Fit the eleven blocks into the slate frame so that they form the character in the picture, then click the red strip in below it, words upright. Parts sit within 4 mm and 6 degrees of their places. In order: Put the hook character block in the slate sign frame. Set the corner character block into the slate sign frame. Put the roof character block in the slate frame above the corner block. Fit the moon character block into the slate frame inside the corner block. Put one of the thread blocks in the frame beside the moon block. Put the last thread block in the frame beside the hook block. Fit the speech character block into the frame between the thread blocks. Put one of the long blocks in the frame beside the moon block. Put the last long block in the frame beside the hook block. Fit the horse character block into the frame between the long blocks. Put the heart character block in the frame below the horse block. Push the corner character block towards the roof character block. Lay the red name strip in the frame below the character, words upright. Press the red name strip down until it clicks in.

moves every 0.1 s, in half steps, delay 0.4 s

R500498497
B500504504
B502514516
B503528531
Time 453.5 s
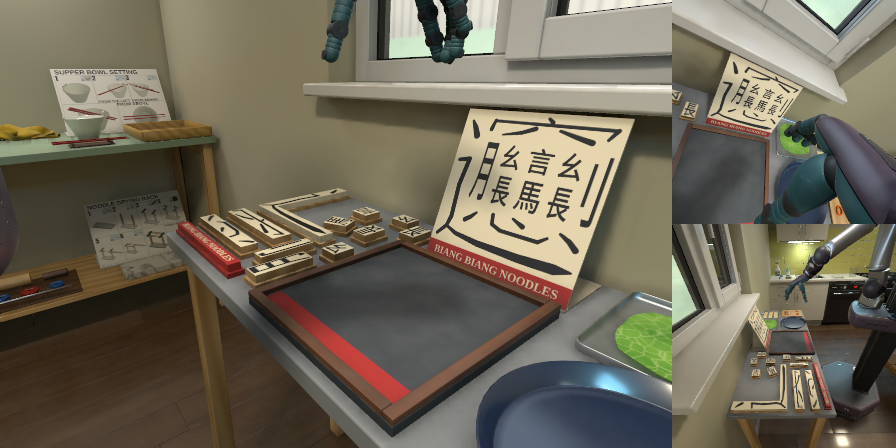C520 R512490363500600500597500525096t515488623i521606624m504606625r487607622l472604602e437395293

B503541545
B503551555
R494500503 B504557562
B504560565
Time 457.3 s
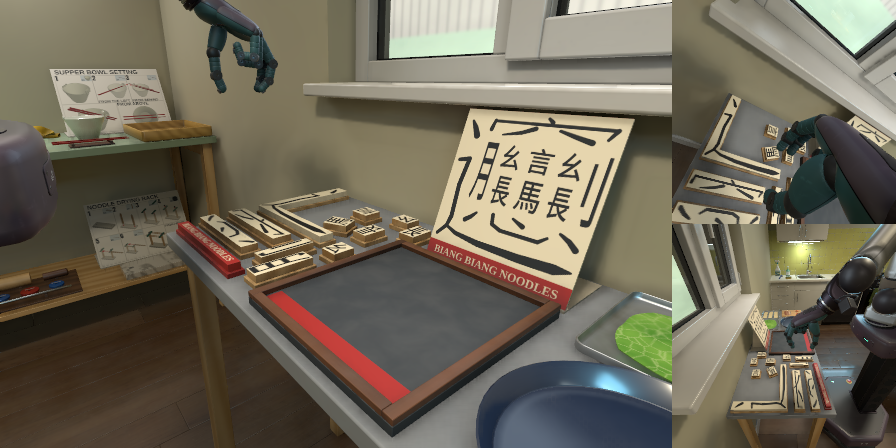C520 R457502438499600500593501536043t515517624i524574625m506577625r490540566l479539559e412397359

R524566456500546500500t501514497i499493499m500493498r500500497l500501498
R524564456500546500500t500504499i500498499m500498499r500500499l500501500
R524564456500546500500t501509498i499496499m500495499r500500498l500500499
R525564458500548500500t499493502i500504501m500503501r500500501l500500501
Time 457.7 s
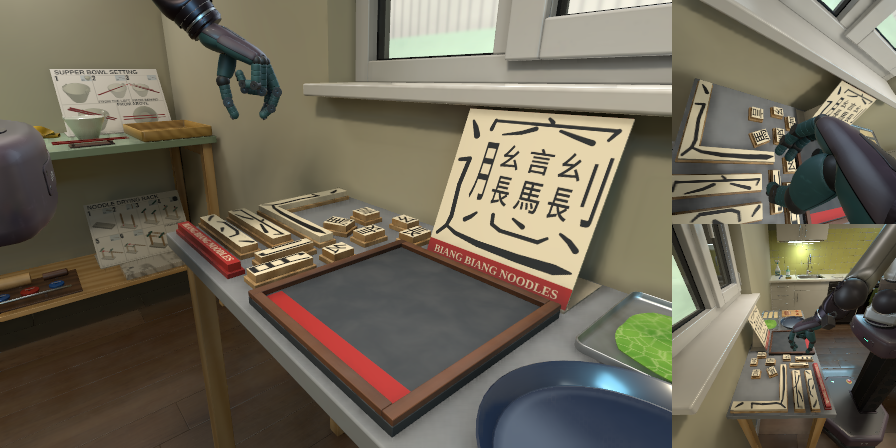C520 R461513431500600500599500511032t515523624i524570625m506570625r490540566l479539559e412399367

R525566458500548500500
R525566458500548500500l500500501
R524566456499546498500
R524564456499546498500
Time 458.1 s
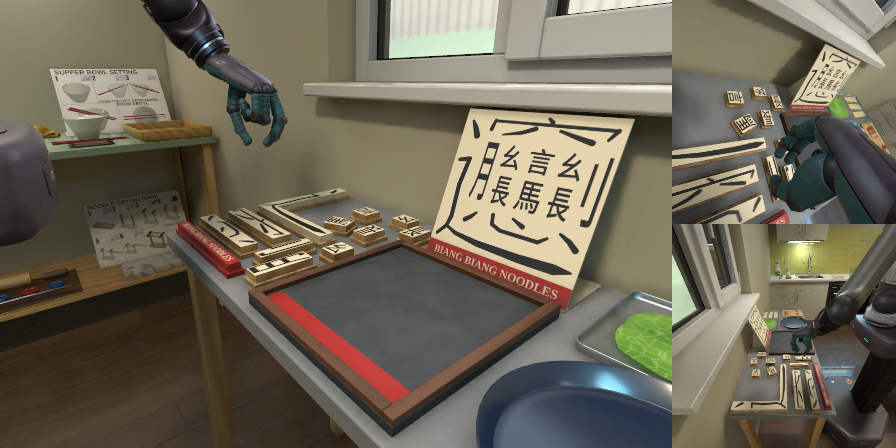C520 R465524425500600500599500485019t516532623i523565624m506566624r490540565l479539558e413404377

R524564456500546500500
R524564456500548500500
R524566456500548500500
R523566459500546500500
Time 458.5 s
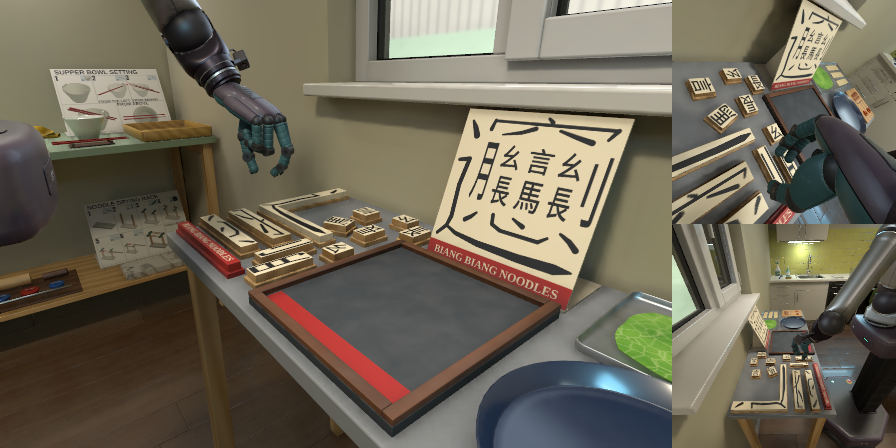C520 R469535418500600500591500460030t515524625i523569625m506569625r490540566l478539559e416410387

R521562460500542500500
R519558465500538500500
R514546474500528500500
R508534483500518500500
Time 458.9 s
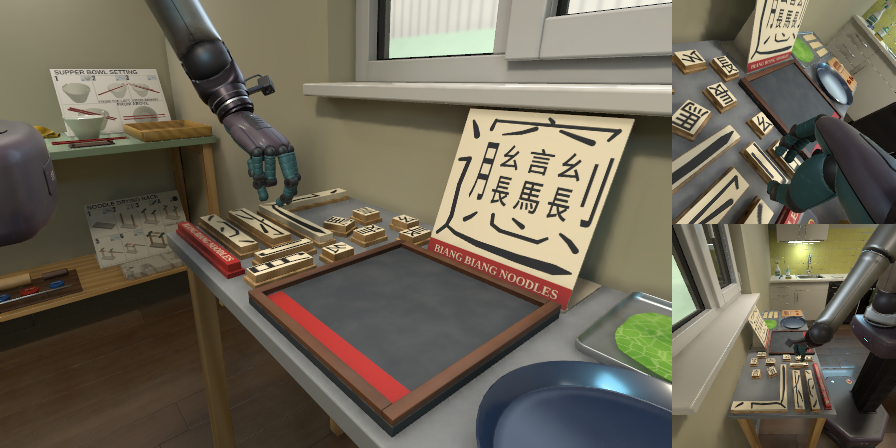C520 R473545412500600500578500437030t515524625i523569625m506569625r490540566l478539559e420418396

R504520489
hold
hold
hold
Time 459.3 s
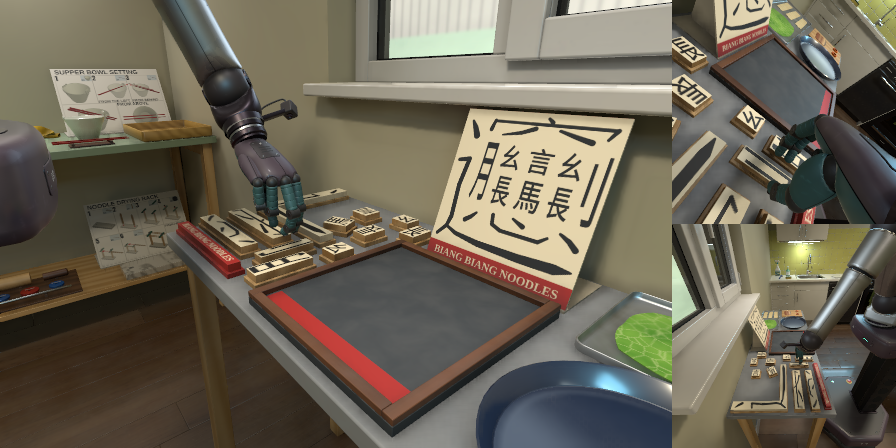C520 R475554407500600500564500423030t515524625i523569625m506569625r490540566l478539559e425425401

R499500498
hold
hold
hold
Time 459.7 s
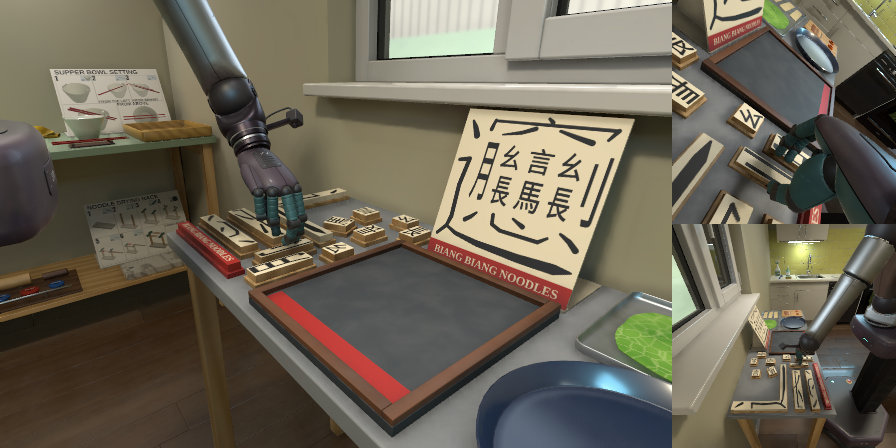C520 R476556406500600500562500422030t515524625i523569625m506569625r490540566l478539559e425426402

R498498496
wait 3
R500508500e508506503
R500516500
R501526502
R500532500t500507500i500495500m500496500
R500528500
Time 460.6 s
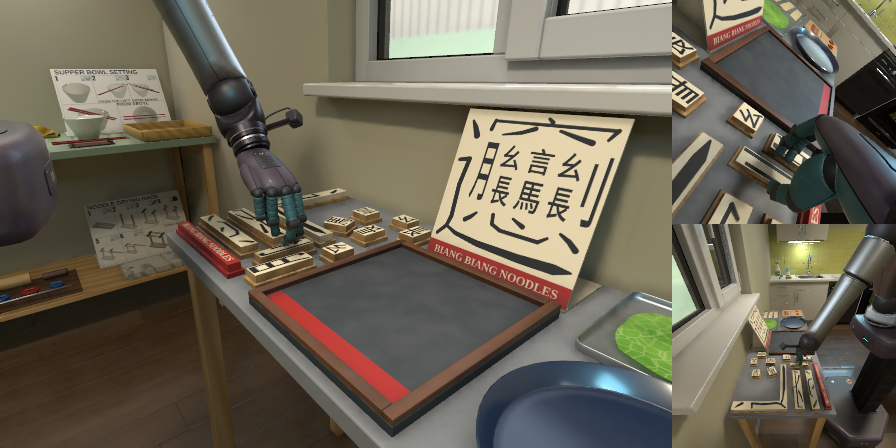C520 R476556406500600500562500422030t515524625i523569625m506569625r490540566l478539559e425426402

R499520498i500495500m500496500
Rt500505500i500497500m500496501
Rt500502499i500498499m501500500
R499504498t501508498i500496499m500498499r500500499
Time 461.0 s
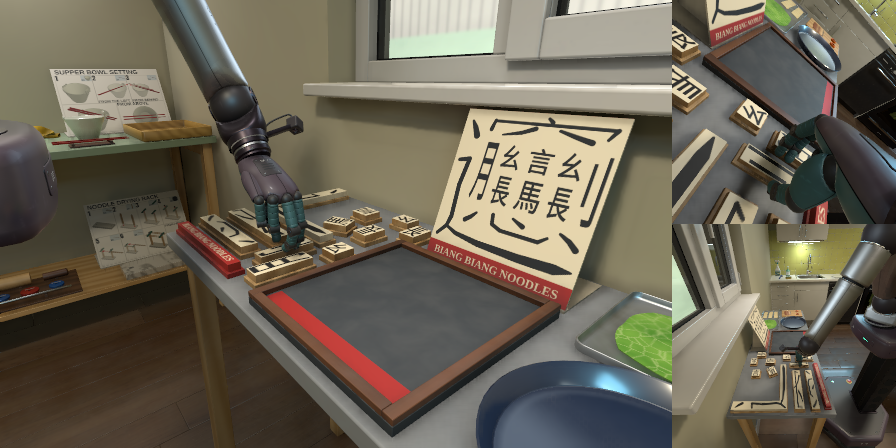C520 R476560406500600500562500422025t515527625i523567626m506567625r490540566l478539559e426429404

Rt501513496i499494498m500496498r500500497l501500497
Rt502516495i499493498m500494498
Rr500500497
Ri499492498r500500497l501501498
Rl501501498
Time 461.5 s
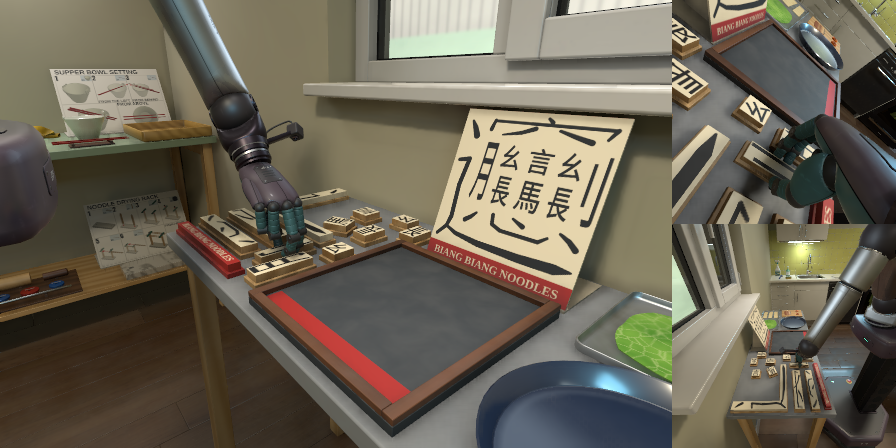C520 R476562406500600499562499422020t515530625i524565625m506565625r490540565l478539559e426430405

Rr500500497l500501498
hold
Rr500501497l500500498
R499492498
R501480497r500501498l500501498
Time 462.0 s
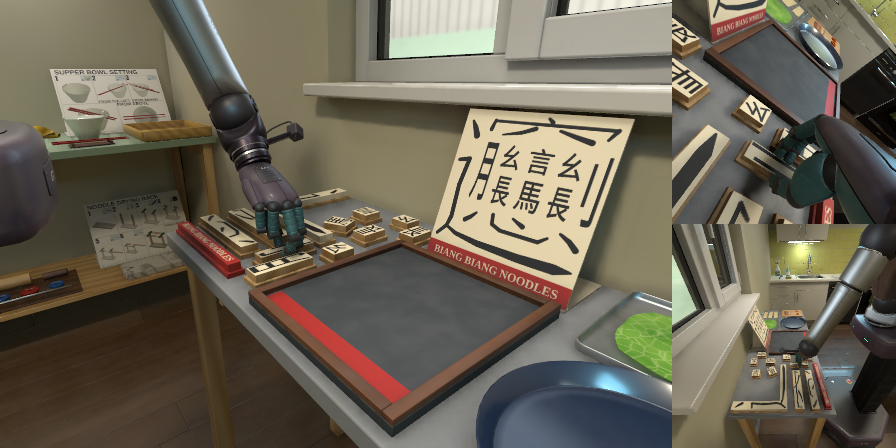C520 R476562406500600499562499421018t515531624i524565625m506565625r490540560l479540554e426430405

R508456490
R521436477r500501499
R544428458
R567432439
R589446420t501513496m499493497r499501499l500500499e542462448
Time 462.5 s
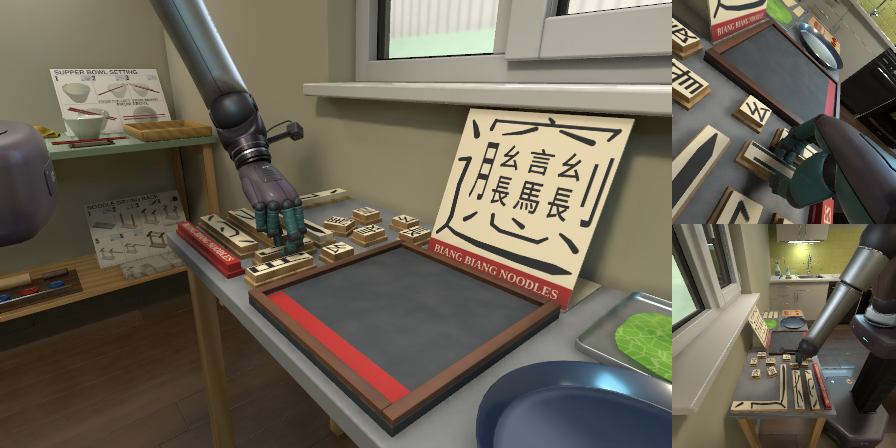C520 R476561406500600499562500422018t515531624i524565626m507565625r490541557l478541552e426428404

R601462408e554476454
R610478399e562490463
R613490396e567500467
R615496395e570508470
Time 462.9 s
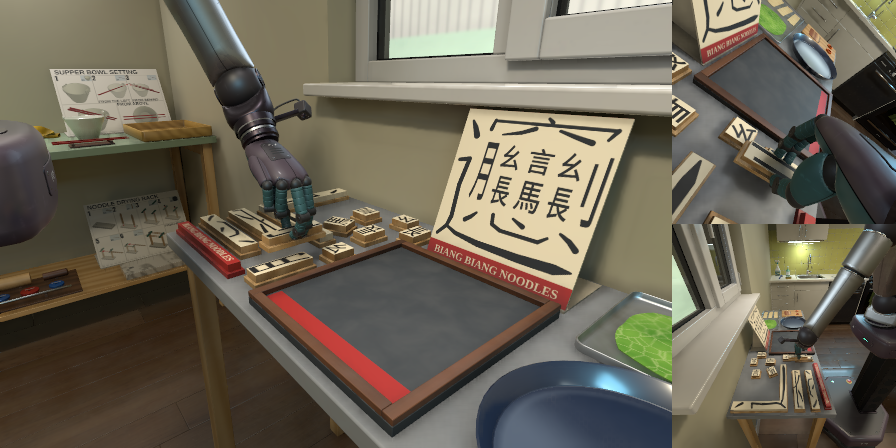C520 R483550400500600500562500422018t515531624i524565626m507565625r490542557l478542552e429420395

R615498395e574512469
R615498395e576514465
R614498393e578516460
R614500393e580522455
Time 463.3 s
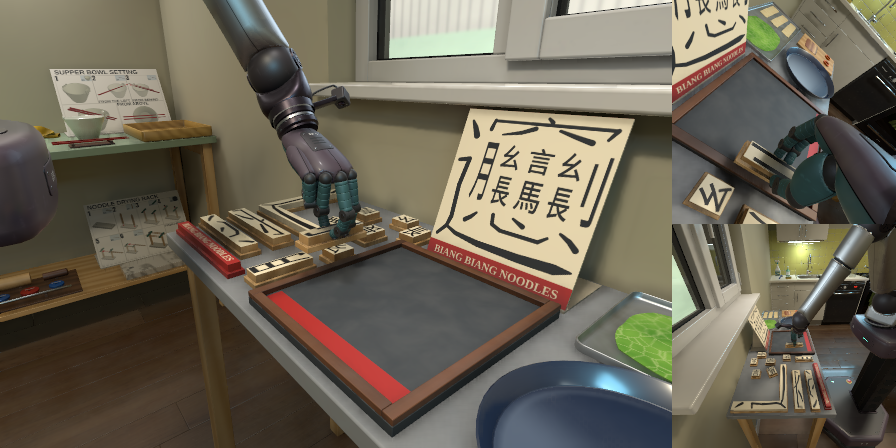C520 R501547384499600500562500422018t515531624i524564626m506565625r490543556l478542551e440419390

R613506396e581526452
R602516405
R588526418
R561532441
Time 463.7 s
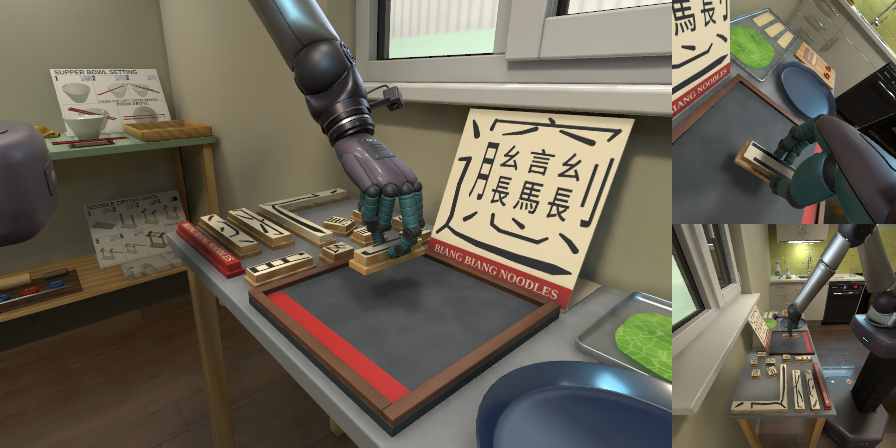C520 R519547368499600500562500422018t515531624i524564626m506565625r490543556l478542551e452422383

R538530463
R518520481
hold
hold
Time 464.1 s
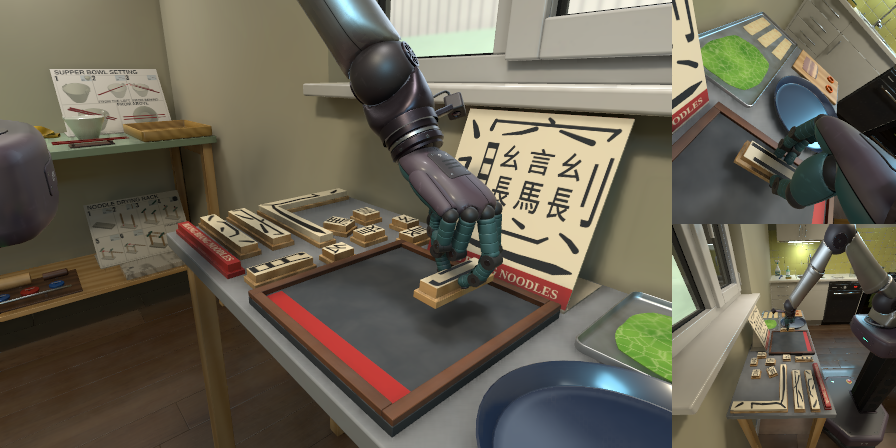C520 R535549353499600500562500422018t515531624i524564626m506565625r490543556l478542551e464427377

hold
hold
R497504499
R497510497
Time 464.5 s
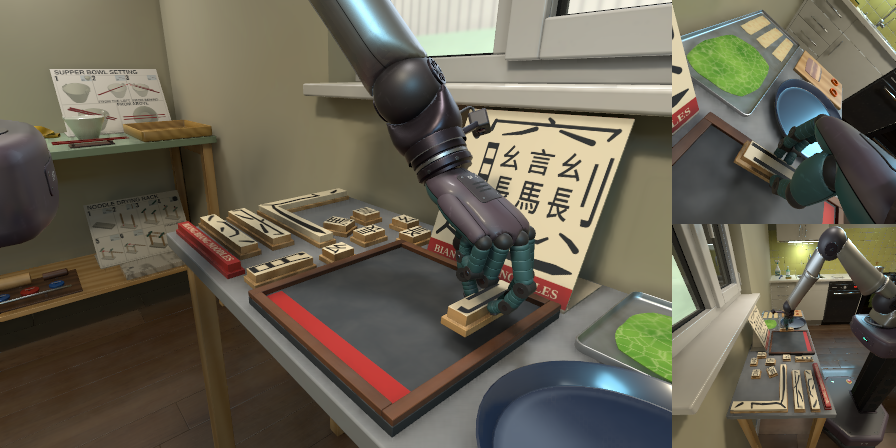C520 R538553350500600500562500422018t515531624i524564626m506565625r490543556l478542551e467430377

R495520498
R497528497
R498530496
R500524496
R502516495
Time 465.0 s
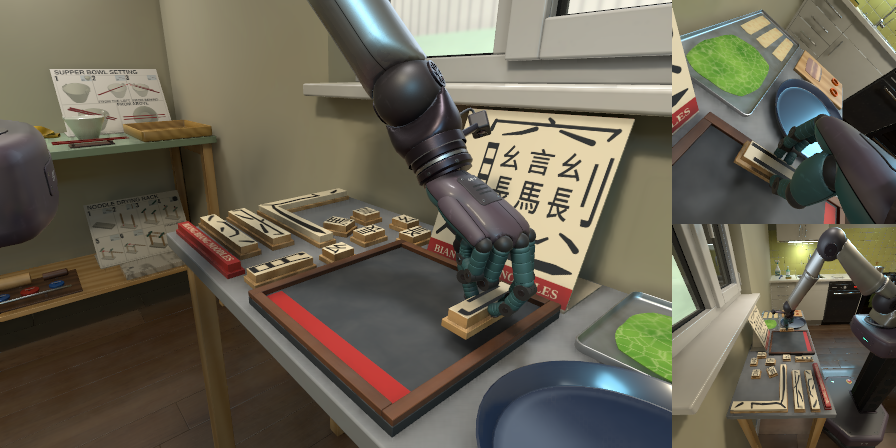C520 R538554350500600500562500422018t515531624i524564626m506565625r490543556l478542551e467431377

R502508495
hold
hold
hold
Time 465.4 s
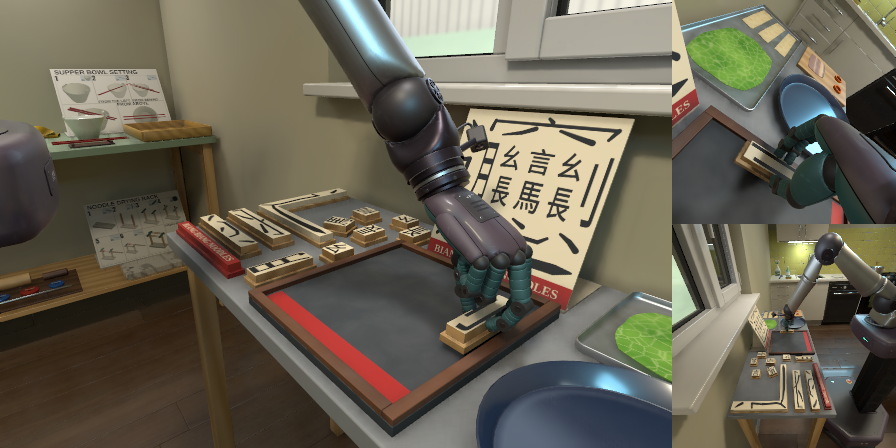C520 R538558350500600500562500422018t515531624i524564626m506565625r490543556l478542551e469435379

Rt501507498i500496499m500497499
Rt500501500i500501500m500500501
Rt500498500i500502500m500502500
Rt500497500i500504500m500504500
hold
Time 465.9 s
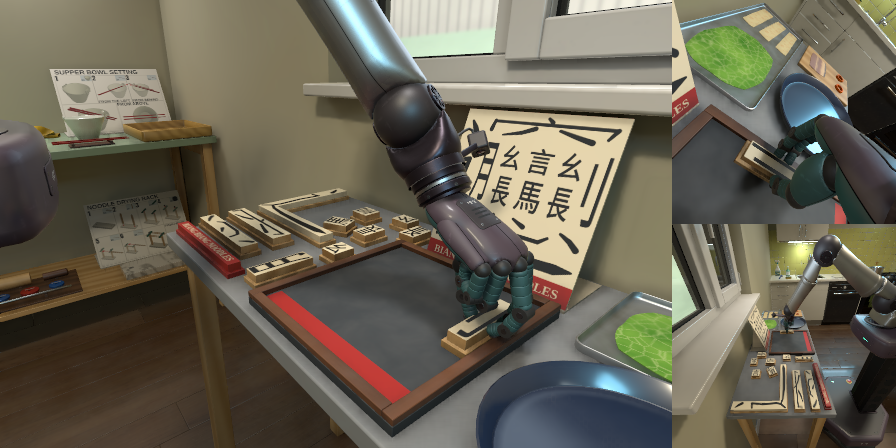C520 R539559349500600500562500422019t515531624i524564625m506564625r490543556l478542551e469435379

R499500498i500502500m500501500
Rt500499500m500499500r500499502l500499501
Rt500499500m500499500r501497503l501497503
R499494498r500498506l501498505
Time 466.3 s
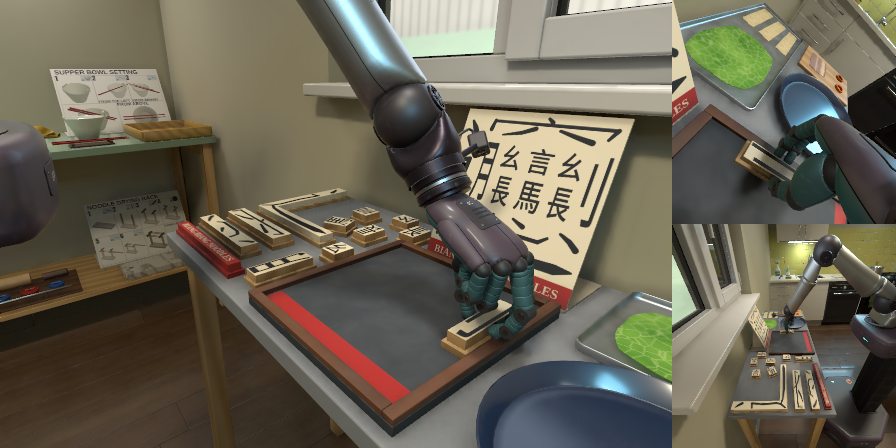C520 R539559349500600500562500422025t515527624i524568625m506568625r490543556l478542551e469435379

R497482499m500501500r500499504
R491468509500496500500t501493500i500506500m500507500r500500503
R480452524502490499500r500500502l500501503
R463448550502478499500r500500502e451450507
R445456578500466500500t500497500i500502500r500500502l500500502e432450524
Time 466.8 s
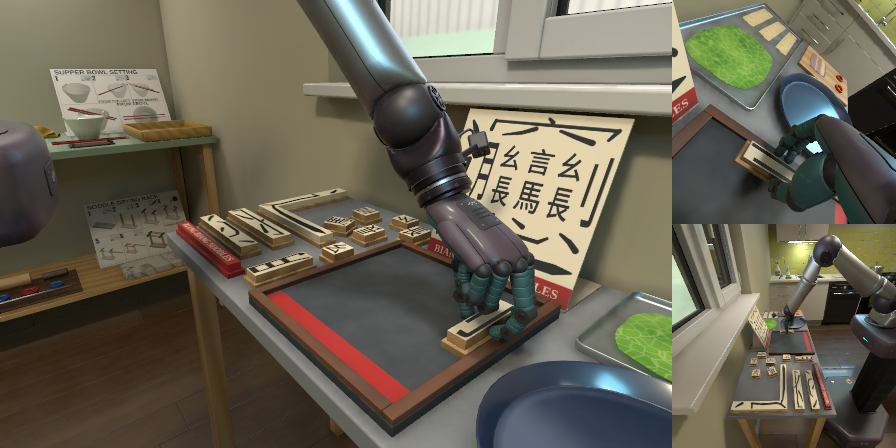C520 R539559349500600500562500422026t514526624i524568626m506567625r490540560l478539555e469435379

R429470600500456500500r500500502l500500501e419460544
R418482614500450500500r500500502e410474559
R412492621500448500500r500500502l501500501e404484568
R411496624500446500500e398492571
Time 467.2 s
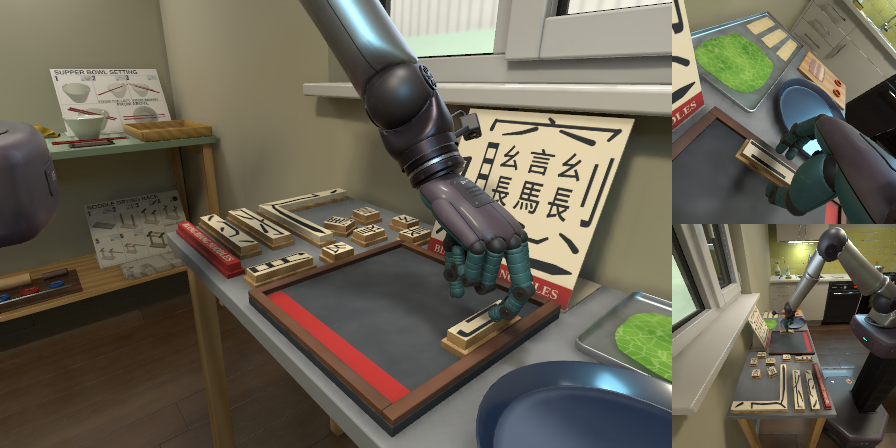C520 R535552354500600500567500426039t515520624i524574626m506574625r490540563l478540558e462427380

R410500625500446500500e393500569
R410500625500444500500e388506564
R409500623501444502500e385510561
R409498623501444502500e384514555
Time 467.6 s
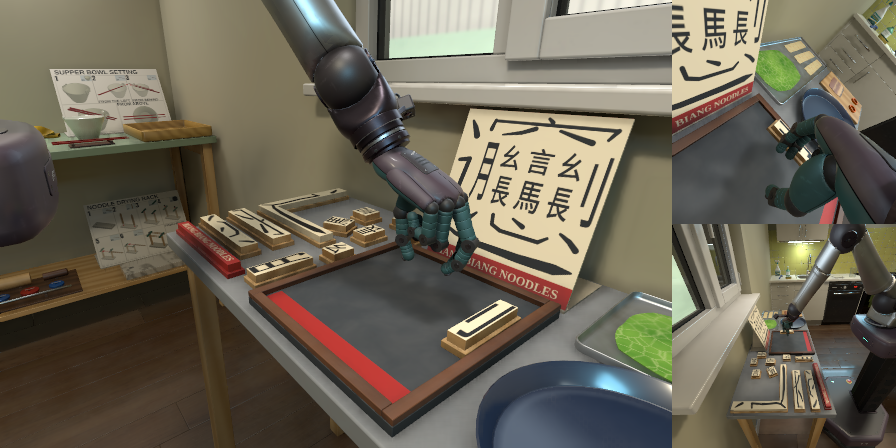C520 R523549372500600500585500447040t515519624i524574626m506574625r490540566l479540559e447424390

R409498623500446500500e385518546
R410498625500446500500
R411500624500446500500
R411500624503446501500
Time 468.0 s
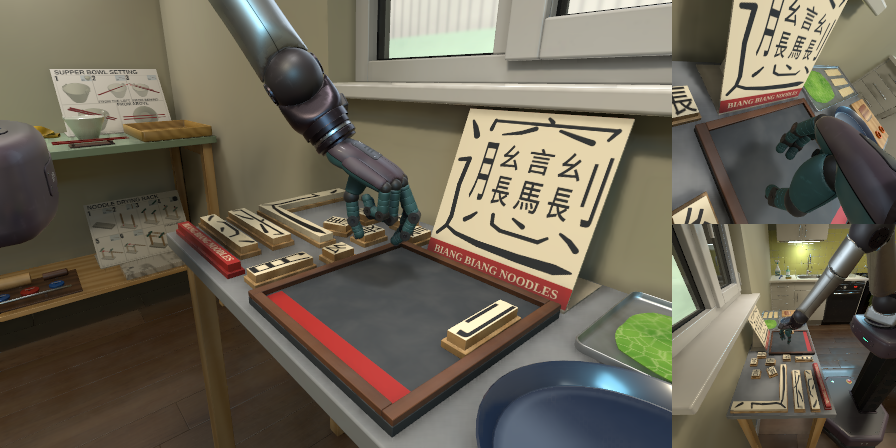C520 R509549393500600500597500475040t515519624i524574626m506574625r490540566l479540559e429425401

R411500624503444501500
R411498624502444499500
R411502624500444500500e425520510
R411506624500446500500
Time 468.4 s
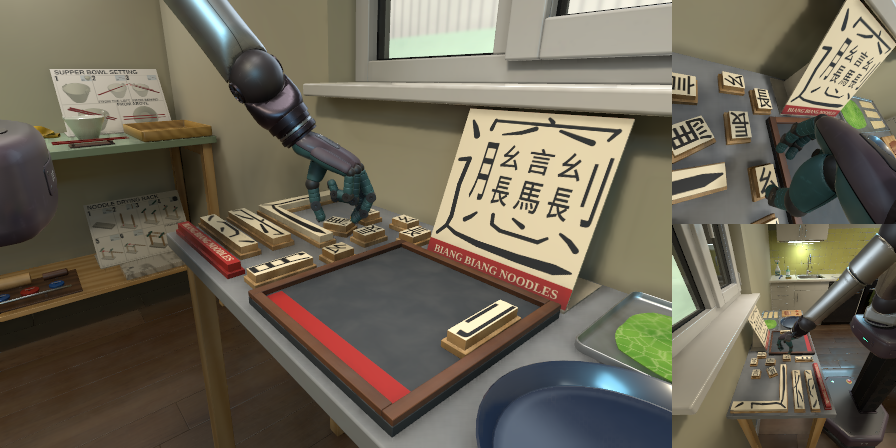C520 R495549413500600499600500505040t515519624i524574626m506574625r490540566l479540559e412428406

R417518617500448500500
R425530605500454500500
R439538583503462501500
R458536557503474501500
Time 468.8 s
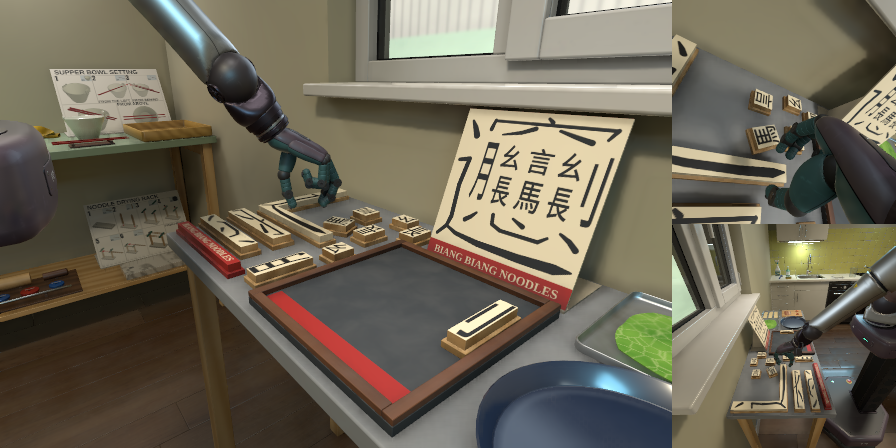C520 R481549433500600500594500535040t515519624i524574626m506574625r490540566l479540559e400431407

R475526531
R487514515500492500500
R495506504
hold
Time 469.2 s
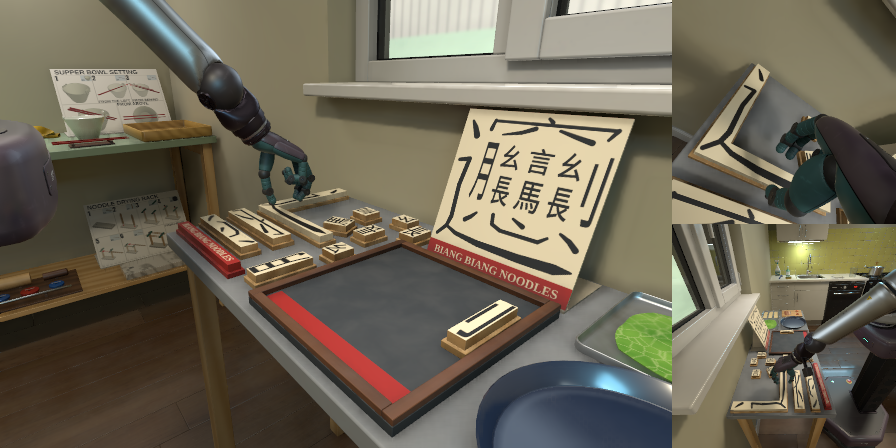C520 R469554450500600499582500557040t515519624i524574626m506574625r490540566l479540559e392439411

hold
hold
hold
hold
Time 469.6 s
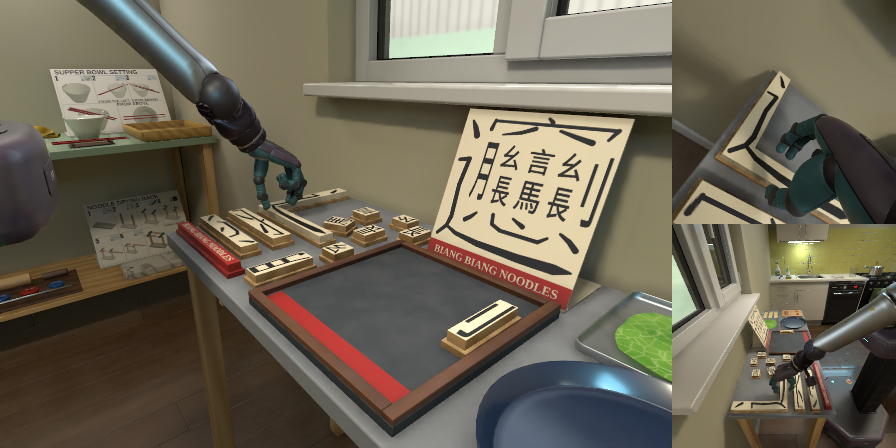C520 R467557453500600500579500561040t515519624i524574626m506574625r490540566l479540559e391441412

hold
R501496497
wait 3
R501508497e485520507
R501516497e481532511
R499524498e481540515
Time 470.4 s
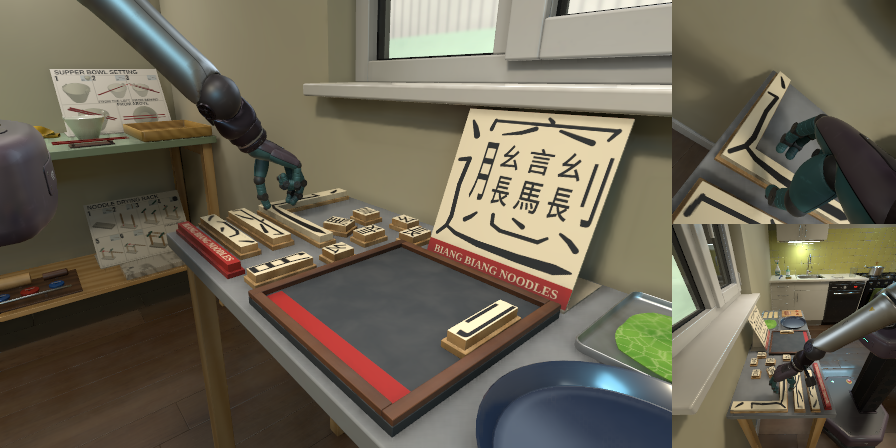C520 R467557453500600500579500561040t515519624i524574626m506574625r490540566l479540559e391441412

R499526498t500505500i500494500m500496501e485540516
R499524498e488532512
R500518496t500505500i500494500m500496500e493524508
Rt500504500i500494500m500494500e495514504
Rt500504500i500494500m500494500
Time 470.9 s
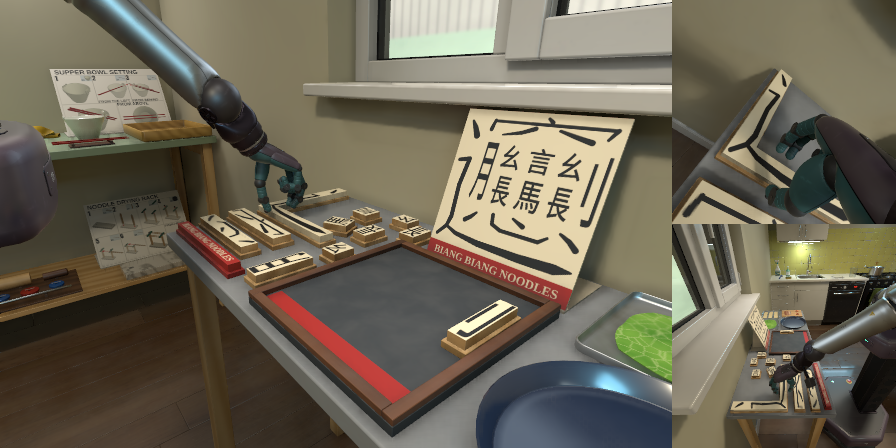C520 R468559453500600499579500561040t515519624i524574626m506574625r490540566l479540559e388446414

Rt500504500i500499500m500495500
R499500498t500503499i500497499m500498499
Rt501512497i499493498m500495498r500500498l500500499
Rt502520494i498488497m500491496r500500497l500500497
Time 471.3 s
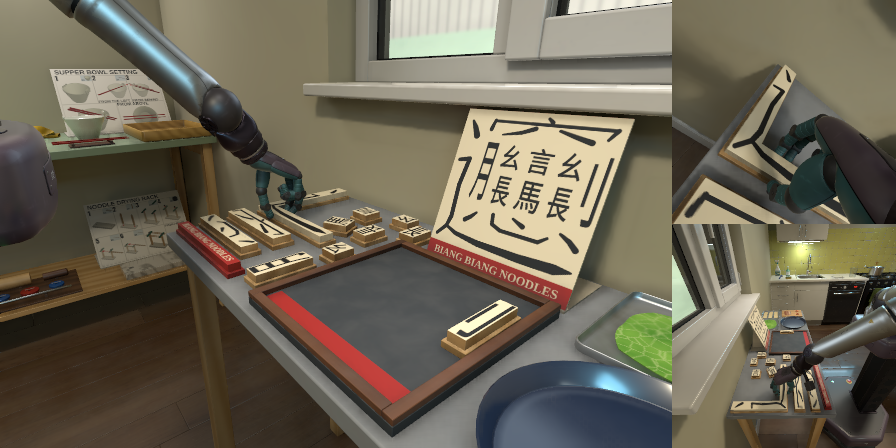C520 R468562453500600500579500561028t515525624i524567626m506568626r490540566l479540559e387449415

Rt502523493i498487496m500490496
Rm500489496r500500497
Rr500500497l501501498
Rl501501498
Rt502523493m499490496r500500497l501501498
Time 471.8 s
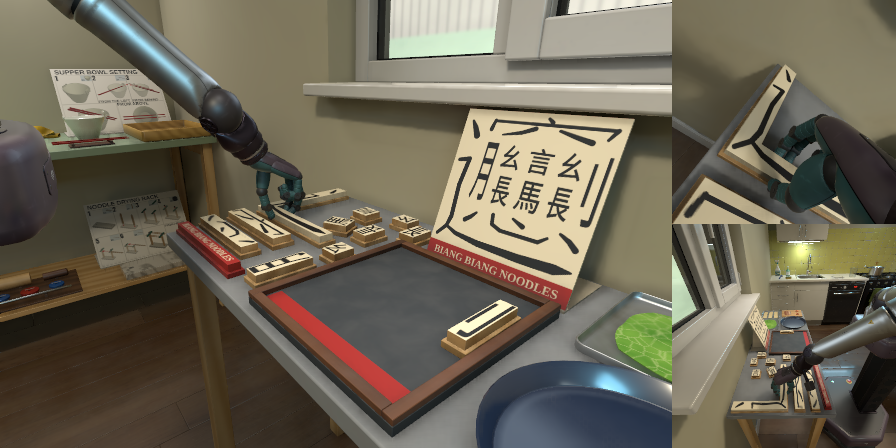C520 R468563453500600500579500561024t515527624i524565626m506566625r490540563l479540557e387449415

R499488498l500500498
R498474496r500501497l500500498
R500450496
R502430490r500501498l500501498
R506416475
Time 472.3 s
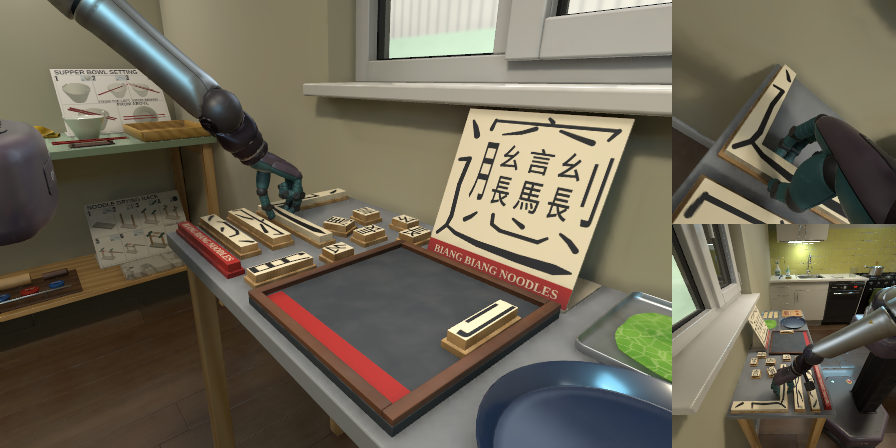C520 R468562453500600499579500561024t515526624i524565625m506565625r490540560l479541554e388449415

R512410453502500499500
R520420418r499501499e495436456
R527436391e480464470
R532458369e476492487
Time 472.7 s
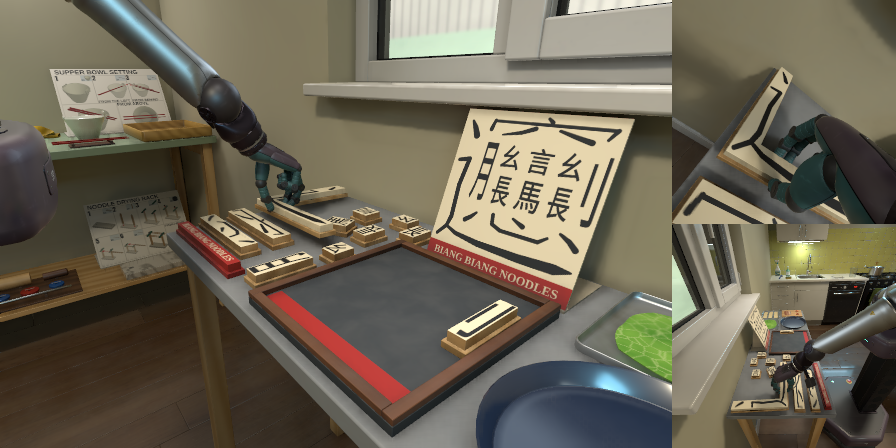C520 R468555452500600499579501561024t515527624i524565625m506566625r490541557l479541552e392437410

R536474356t503523493r500502499e486510502
R537486349e502522514
R538492347e522526525
R538494347e544528528
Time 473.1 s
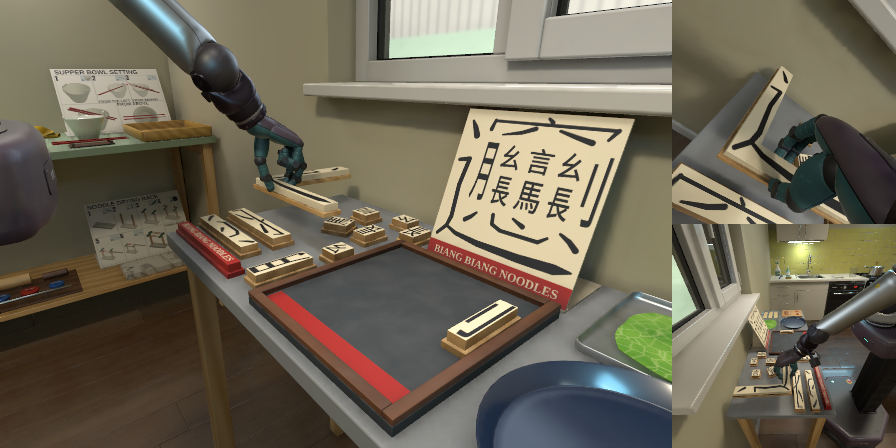C520 R471543439500600500579500561024t515527624i524565625m506566625r490542556l478542551e390429405

R537496345e567532531
R537496345e590530529
R537498345500498500500e614530527
R537498345e637530521
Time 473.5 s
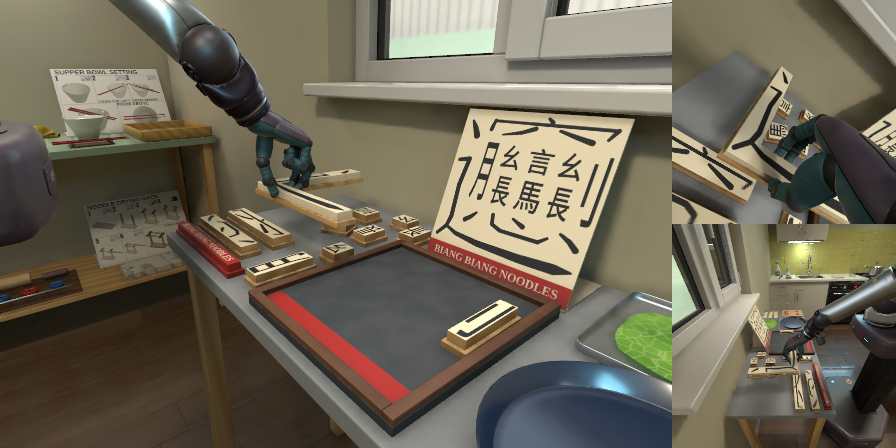C520 R477541416500600500579500561024t515527624i524565625m506566625r490543556l478542551e393433408

R537500345e656534510
R537506349e670540497
R534518357e677550483
R527534380e661560477
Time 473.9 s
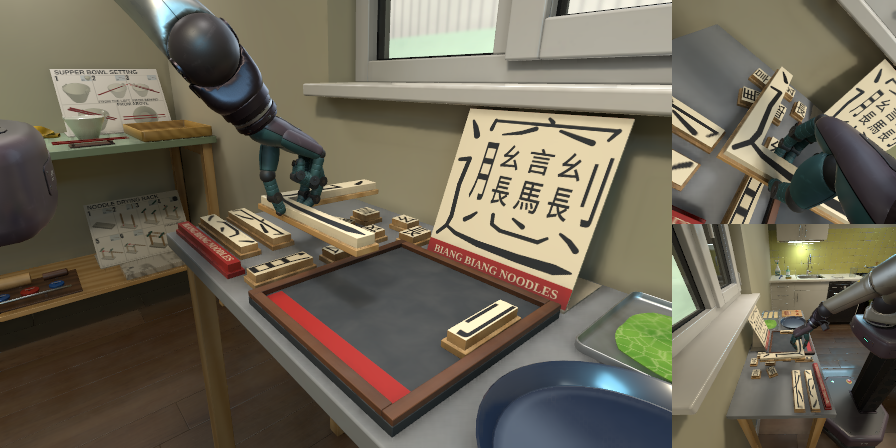C520 R483541391500600500579500561024t515527624i524565625m506566625r490543556l478542551e409438412

R519546408
R511546442
R506538469
hold
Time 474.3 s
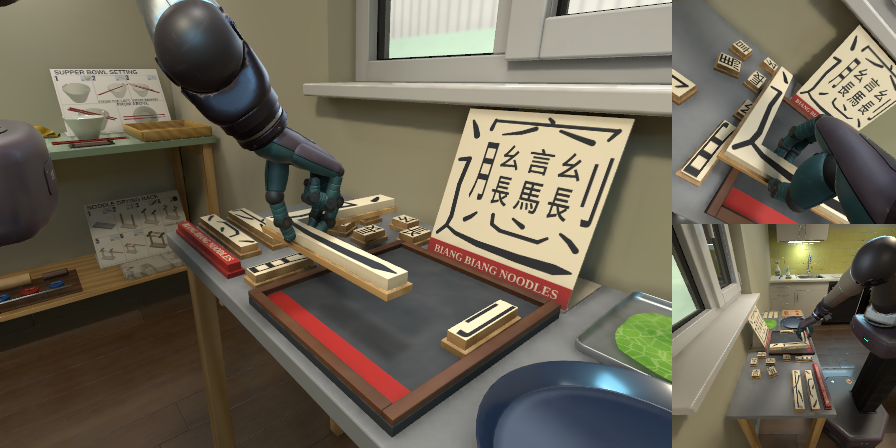C520 R489543368500600500579500562024t515527624i524565625m506566625r490543556l478542551e436445411

R499510494
hold
Rt504523493
hold
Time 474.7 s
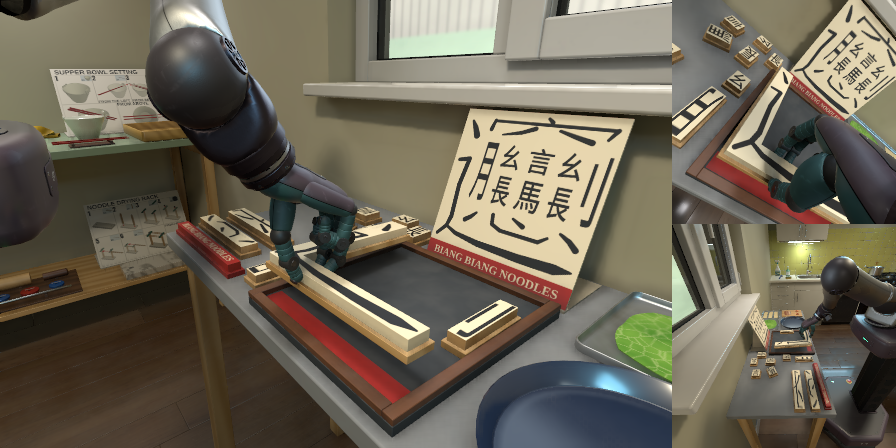C520 R490550359500600500579501562024t515527624i524565625m506566625r490543556l478542551e448452409

hold
R500506500501500497500
R500512500498502496500
R499522503498502495500
